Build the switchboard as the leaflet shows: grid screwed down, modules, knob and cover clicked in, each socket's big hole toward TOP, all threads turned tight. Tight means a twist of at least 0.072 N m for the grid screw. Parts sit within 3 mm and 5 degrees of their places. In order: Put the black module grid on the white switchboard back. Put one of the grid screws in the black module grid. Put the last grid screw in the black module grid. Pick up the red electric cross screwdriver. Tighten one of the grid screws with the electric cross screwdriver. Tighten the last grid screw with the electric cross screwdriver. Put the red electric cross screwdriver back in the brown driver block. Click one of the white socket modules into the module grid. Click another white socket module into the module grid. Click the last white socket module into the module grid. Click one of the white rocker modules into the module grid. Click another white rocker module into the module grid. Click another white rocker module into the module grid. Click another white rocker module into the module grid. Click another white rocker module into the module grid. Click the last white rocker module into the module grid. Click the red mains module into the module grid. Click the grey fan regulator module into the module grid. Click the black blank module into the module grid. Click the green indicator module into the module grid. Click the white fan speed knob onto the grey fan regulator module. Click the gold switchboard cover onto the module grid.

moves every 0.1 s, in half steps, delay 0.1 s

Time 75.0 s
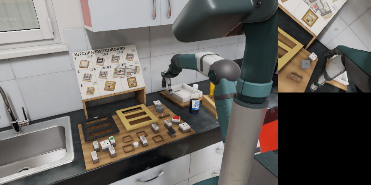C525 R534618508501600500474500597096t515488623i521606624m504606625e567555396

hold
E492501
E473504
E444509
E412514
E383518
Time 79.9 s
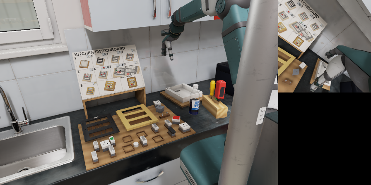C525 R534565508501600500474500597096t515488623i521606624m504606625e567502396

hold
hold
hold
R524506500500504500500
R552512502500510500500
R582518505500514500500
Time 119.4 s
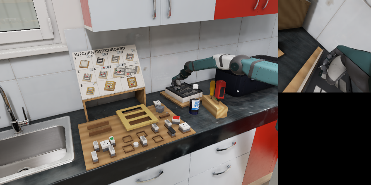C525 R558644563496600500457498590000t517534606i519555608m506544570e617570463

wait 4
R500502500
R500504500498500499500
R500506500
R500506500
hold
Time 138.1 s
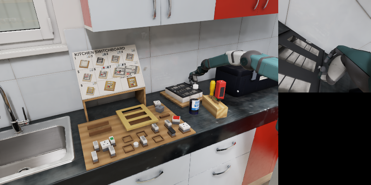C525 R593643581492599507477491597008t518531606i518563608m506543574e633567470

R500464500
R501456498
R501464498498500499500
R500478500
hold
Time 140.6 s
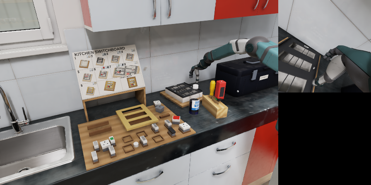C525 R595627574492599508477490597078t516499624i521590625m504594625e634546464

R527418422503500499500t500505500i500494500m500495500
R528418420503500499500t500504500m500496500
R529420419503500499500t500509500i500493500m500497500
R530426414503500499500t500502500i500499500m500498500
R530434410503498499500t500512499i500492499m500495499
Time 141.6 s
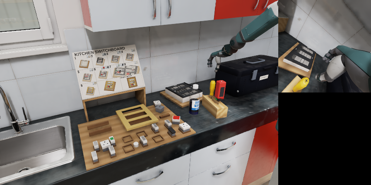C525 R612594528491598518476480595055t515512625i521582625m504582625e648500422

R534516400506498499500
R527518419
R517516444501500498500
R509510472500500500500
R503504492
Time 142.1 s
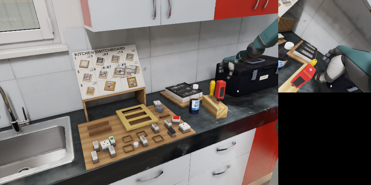C525 R620596505491597523475476594056t515511625i521582625m504582625e654494404

hold
hold
hold
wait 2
R479504496500496500500
R462512492497492501500
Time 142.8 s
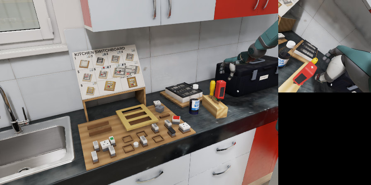C525 R620597504491597523475476594056t515511625i521582625m504582625e654494404

R468526494498492499500
R483540496500496500500
R494546498
R498544499
R498542499
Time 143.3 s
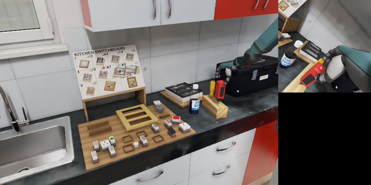C525 R614605503490597522471477593056t515511625i521582625m504582625e651495410

R500538500
R500524500
hold
hold
hold
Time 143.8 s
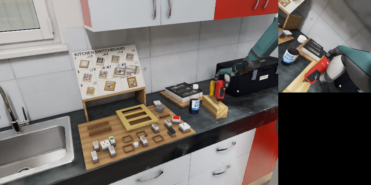C525 R614612503490597522471476593056t515511625i521582625m504582625e649498416

hold
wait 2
Rt500512500i500488500m500488500
hold
Rt500507500i500492500m500492500
Rt501510498i500495499m500500499
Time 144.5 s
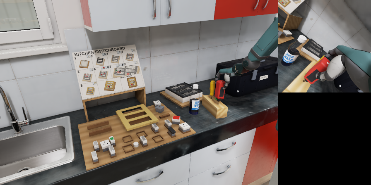C525 R614612503490597522471476593041t515518625i521575626m504574625e649498416

Rt502527493i499485496m500496498
Rt504541484i499475492m500490496
Ri499474492m500488496
Rt505541483i499470490m500484495
R499492502
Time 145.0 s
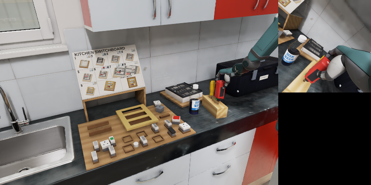C525 R614612503490597521471477593037t515522624i521574625m504574625e649498416

R500484500
R500468500t505540485i500471491m501486496
R500448500t504537486i500475492m501488496
R500430500t504533489i500478494m501489497
R500416500t503529491i499481495m500491497
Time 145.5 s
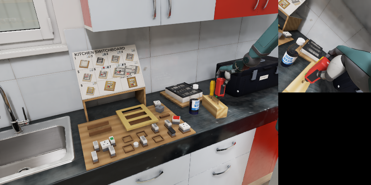C525 R614606503490597521471477593037t515521624i521573625m504572625e650496411

R488410504500498500500t503526493i500482496m500492498
R467412510500494500500t503524494i500484497
R443428525502490501500t503523494i500484496m500493498
R423450545502488501500i499485496
R414474566500488500500t503525493i499484496
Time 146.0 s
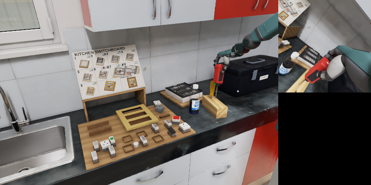C525 R608585505489597521467477592038t515520624i522573626m504572625e654493400

R415492578500490500500t504531491i499481495m500491497
R418504585502492501500t504535488i499477493m500489496
R422510585502494501500t504537487i499476493
R424514587502494501500
R426516588502496501500
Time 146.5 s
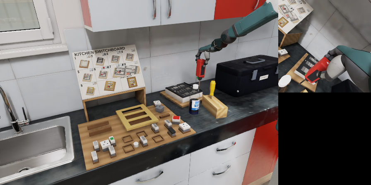C525 R587583525488597520460477589037t515520624i521573625m504572625e643500420

R427518589502496501500i499477493
R427516589t504534488i499478493m500490497
R430516588503496502500t504533489i499479494m500491497
R431516586t504531491i499480495
R441514576502498501500i499481495m501492498
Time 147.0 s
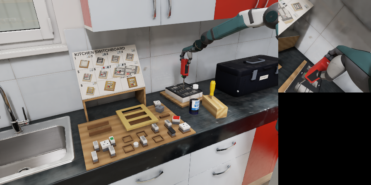C525 R567588549487597519456477587037t515520624i521573625m504572625e630516441

R455510557502498501500t504530491
R473506535t503529492i500482495
R488500514t503528492
hold
Ri499483496m500493498
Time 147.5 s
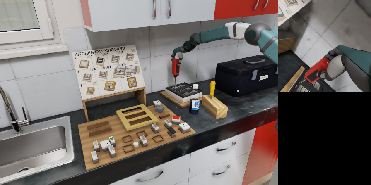C525 R557591562487597519455477586037t515520624i521573625m505572625e623532452

R500498500
Rt503530491i499481495m500492498
hold
hold
R499516502498498496500
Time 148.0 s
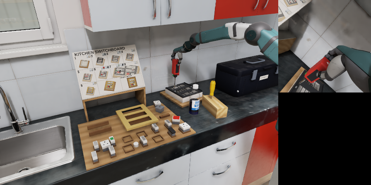C525 R557591562487597519455477586037t515520624i521573625m504572625e623532452

R495532504496496492500
R495534504
R497522501
R501510498
hold
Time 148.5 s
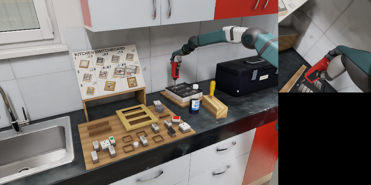C525 R556596562489598517453480586037t515520624i521573625m504572625e621537454

hold
hold
R501506498t503531490i500480494m500491497
hold
hold
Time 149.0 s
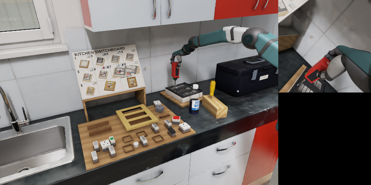C525 R556597562489598518453479586037t515520624i521573625m504572625e621537454

Rt504533489i499479494
Rt504534489m500490497
R500506500i499478494
hold
hold
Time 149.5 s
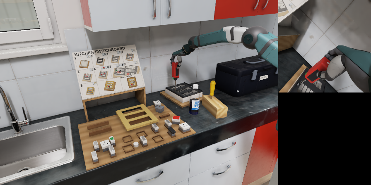C525 R556597562489598517453480586037t514521624i521573625m504572625e621537454

hold
hold
hold
R500508500
R499510502t505533489i499479494
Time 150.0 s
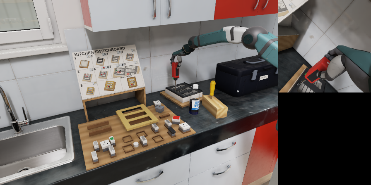C525 R556597562490598517453480586037t514521624i521573625m504572625e621537454

hold
hold
R502510501
hold
hold
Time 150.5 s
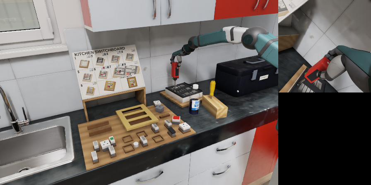C525 R556597562489598517453480586037t515521624i521573625m504572625e621537454

hold
hold
hold
hold
hold
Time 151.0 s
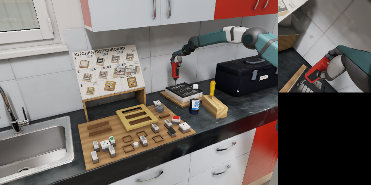C525 R556597562489598518453479586037t515521624i521573625m504572625e621537454

hold
hold
R499510502i499477494
hold
hold
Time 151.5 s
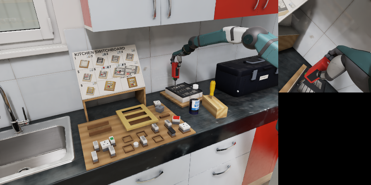C525 R556597562490598517453480586037t515521624i521573625m504572625e621537454

hold
hold
hold
hold
R501510498t503532490i500478494
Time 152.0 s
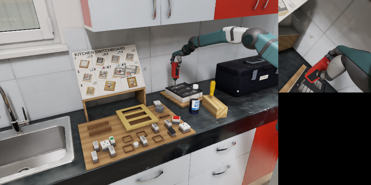C525 R556597562489598518453479586037t515521624i520573625m504572625e621537454

hold
R500510500
hold
hold
hold
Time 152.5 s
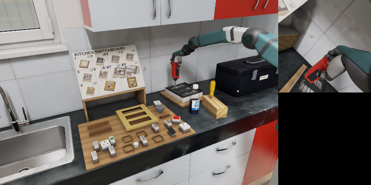C525 R556597562489598517453480586037t515521624i521573625m504572625e621537454

hold
hold
hold
R500510500
hold
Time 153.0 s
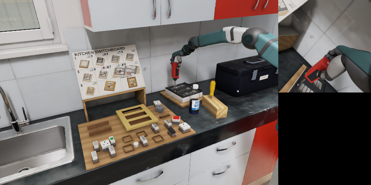C525 R556597562489598518453479586037t515521624i521573625m504572625e621537454

hold
hold
hold
hold
hold
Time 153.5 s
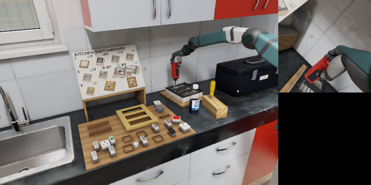C525 R556597562489598517453480586037t515521624i521573625m504572625e621537454

hold
R500510500
hold
hold
R502510501
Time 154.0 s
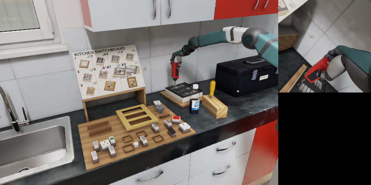C525 R556597562489598518453479586037t515521624i521573625m504572625e621537454

hold
hold
hold
hold
hold
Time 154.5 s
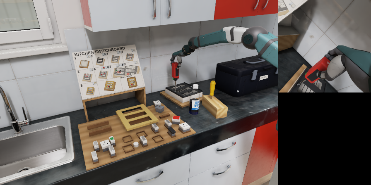C525 R556598562489598518453479586037t515521624i521573625m504572625e621537454

hold
R499508502
R499506502
hold
hold
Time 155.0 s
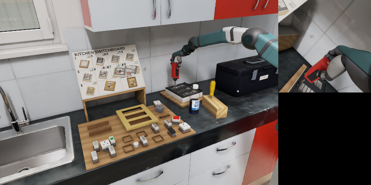C525 R556598562489598517453480586037t515521624i521573625m504572625e621537454

hold
hold
Rt503531490
hold
hold
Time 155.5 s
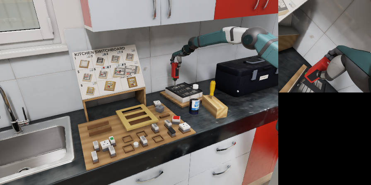C525 R556598562489598518453480586037t515521624i521573625m504572625e621537454

hold
hold
hold
hold
hold
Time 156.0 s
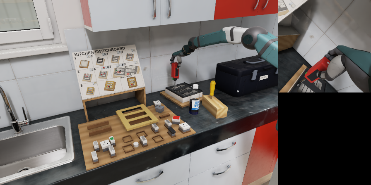C525 R556598562489598518453479586037t515521624i521573625m504572625e621537454

hold
hold
hold
hold
hold
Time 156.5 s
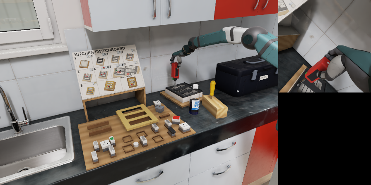C525 R556598562489598518453479586037t515521624i521573625m504572625e621537454

hold
hold
hold
hold
hold
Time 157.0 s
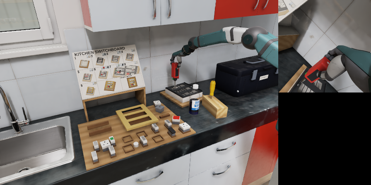C525 R556598562489598518453479586037t515521624i521573625m504572625e621537454

hold
hold
hold
hold
hold
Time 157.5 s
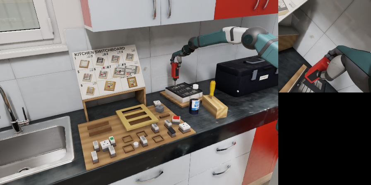C525 R556598562489598518453479586037t515521624i521573625m504572625e621537454

hold
hold
hold
hold
hold
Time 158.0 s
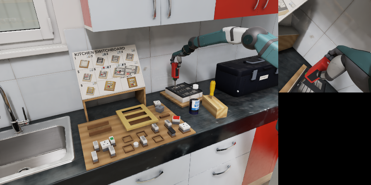C525 R556598562489598518453480586037t515521624i521573625m504572625e621537454

hold
hold
hold
hold
hold
